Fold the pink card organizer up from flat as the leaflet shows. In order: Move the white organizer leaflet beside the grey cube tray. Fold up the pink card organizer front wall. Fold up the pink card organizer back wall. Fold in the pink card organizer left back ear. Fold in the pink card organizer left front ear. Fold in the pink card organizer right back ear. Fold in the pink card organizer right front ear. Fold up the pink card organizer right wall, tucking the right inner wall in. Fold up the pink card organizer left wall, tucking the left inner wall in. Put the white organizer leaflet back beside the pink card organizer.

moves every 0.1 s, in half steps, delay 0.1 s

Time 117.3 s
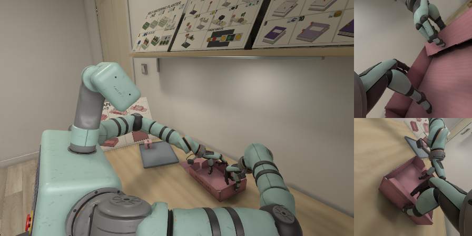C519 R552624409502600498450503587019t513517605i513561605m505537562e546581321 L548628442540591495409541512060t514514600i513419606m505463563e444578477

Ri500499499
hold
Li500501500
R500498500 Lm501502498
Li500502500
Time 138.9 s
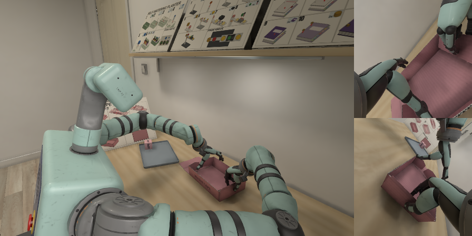C519 R552626408500600500450500586010t513527604i513562606m505537560e547583319 L535620438500600500413500450081t513531589i520388589m503391594e454573471

Lm500494499
Lm500493498
Lm500493497
Ri501497499 Lm500493497
Lm500494496
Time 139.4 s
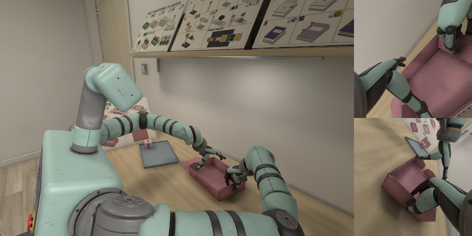C519 R552626408500600500450500586010t513527604i513562606m505537560e547583319 L535620438500600500413500450081t513531589i523379581m503382593e454573471

Rt500502499 Lm500494495
Lm500494495
hold
hold
Ri500498500
hold
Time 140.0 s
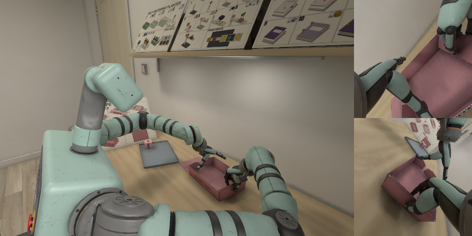C519 R552626408500600500450500586010t513527603i513562605m505537560e547583319 L535620438500600500413500450081t513531589i523379581m503371586e454573471

hold
L496496498
Rt500501499i500497500
L498496499
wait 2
Rt500502500 L491504495498500504500
Ri500498500 L485512490495500504500
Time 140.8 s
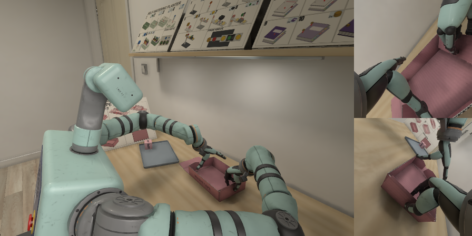C519 R552626408500600500450500586011t513526603i513562605m505537560e547583319 L535620438500600500413500450081t513531589i523379581m503371586e454573471

L489512492495500504500
L495508497
L497506501
L497504501
Rt500502500
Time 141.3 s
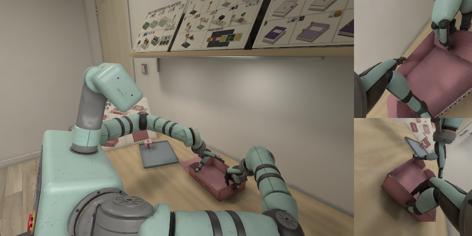C519 R552626408500600500450500586010t513526603i513562606m505537560e547583319 L533624437497600498413496450081t513531589i523379581m503371585e453575472

Lm501501501
hold
Rt500503499 Lm501502502
Lt494497503m500505505
Lt484491505m499512511
Lt484490506
L498500499t488489505
Lt492492502m500505504
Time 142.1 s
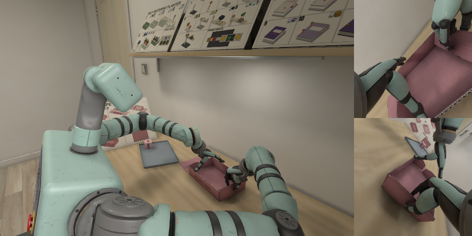C519 R552626408500600500450500586010t513527603i513562606m505537560e547583319 L533623437497600498414496450081t500525594i523379581m503378592e453575472

Rt500502500 Lt500499501m500505503
Lt504503500m500506504
hold
Lt503503499
Rt501502499
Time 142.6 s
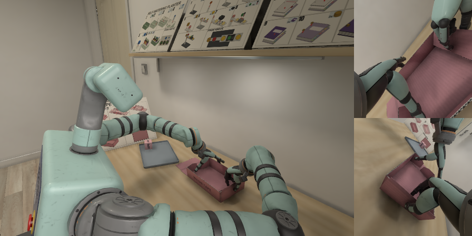C519 R552626408500600500450500586010t512527604i513562606m505537560e547583319 L533624437497600498413496450081t498521596i523379581m503385597e453575472

hold
hold
Ri500499500 Lt512497503i495522517m500517503
Lt513502500i495517514m501515499
Lt507506495i496505503m501505491
Lt503508493i499496495m501496489
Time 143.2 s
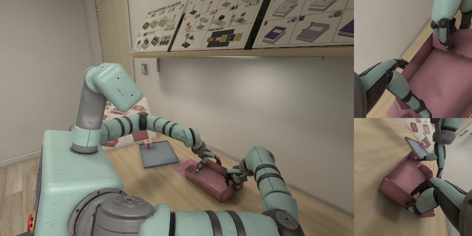C519 R552626408500600500450500586010t512527603i513562606m505537560e547583319 L533624437497600498413496450081t510523596i518395595m503400598e453575472

Rt502502500 Lt502506494m500493492
Lt502504496m500494498
Lm500497501
Lt501501499m500497502
Rt501503499
Li504494496m500505507
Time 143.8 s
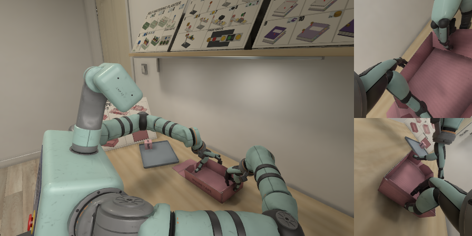C519 R552626408500600500450500586010t513526603i513562606m505537560e547583319 L533624437497600498413496450081t512531589i518390589m504391590e453575472

Ri500499499 Li504493495m500501505
Li503493495m500499503
Li502494495m500496500
Ri500498500 Lm500494499
Lm500494498
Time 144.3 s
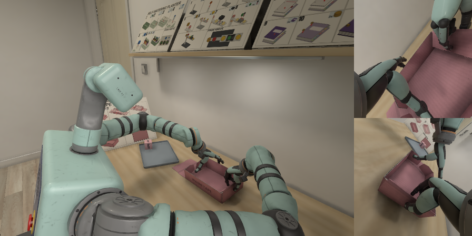C519 R552626408500600500450500586010t513527603i513563605m505537560e547583319 L533624437497600498413496450081t513531589i522381583m504389595e453575472

Lm500494498
Lm500494497
Lm500494497
Lm500494497
Lm500495496
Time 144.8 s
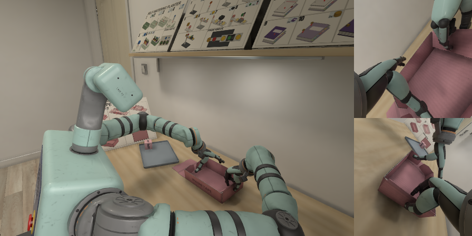C519 R552626408500600500450500586010t513527603i513563605m505537560e547583319 L533624437497600498413496450081t513531589i523379581m504379592e453575472

Lm500494495
hold
L489490494504490497500
L475476487507474492500
L471474482508472490500
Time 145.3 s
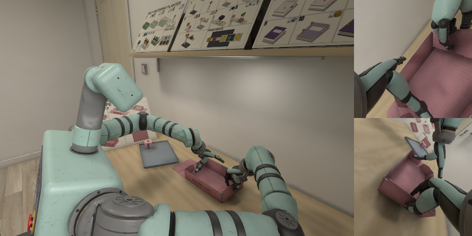C519 R552626408500600500450500586010t513527603i513562605m505537560e547583319 L532623437498600498415497447081t513531589i523379581m504371585e454574471

L476486485504484493500
L485500490502496496500
Ri499498500 L493508496
L500510500
Rt502502499 L503506504
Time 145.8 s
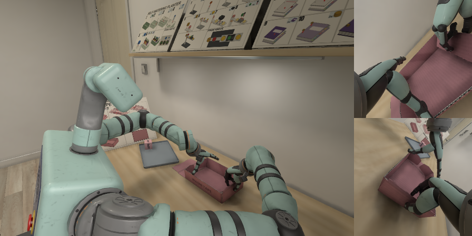C519 R552626408500600500450500586010t513527603i513562605m505537560e547583319 L528621434503600502422504437081t513531589i523379581m504371585e454572471

L503504504
L503504504
Ri500498501 L504506505499500502500
Rt501503500 L504508505498500504500
Ri501498500 L503508504498500504500
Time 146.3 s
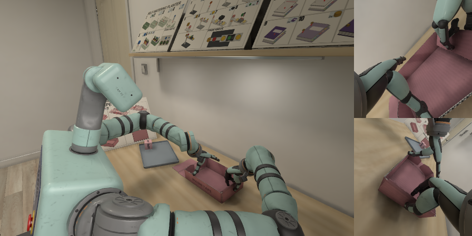C519 R552626408500600500450500586010t513527603i512563606m505537560e546583319 L529623435502600501422503437081t513532588i523379581m504371585e455573471

L500506500498500504500
hold
hold
Rt500502499 L498496499
hold
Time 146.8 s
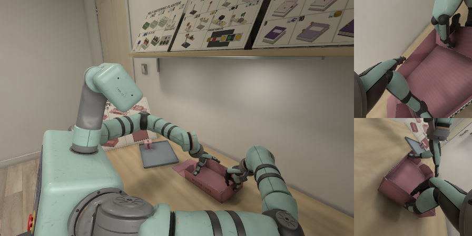C519 R552626408500600500450500586010t514527603i513562606m505537560e547583319 L530625435499600500422499437081t513531589i523379581m504371585e455574470

Ri500498499
L498492499495500504500
L497482496489500512500
L496480495488500514500
Rt500502500 L494488494492500510500
L491494495
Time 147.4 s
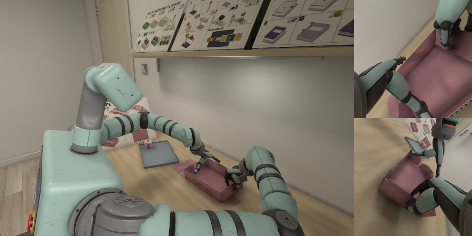C519 R552626408500600500450500586010t513527603i513562605m505537560e547583319 L529623434492599494423490437081t513531589i523379581m504371585e455572470

Rt499503500 L489496494
L490498492
L490500492501500498500m500501501
L490502492503500495500m500502502
Rt500502499 L494504494507500492500m500503503
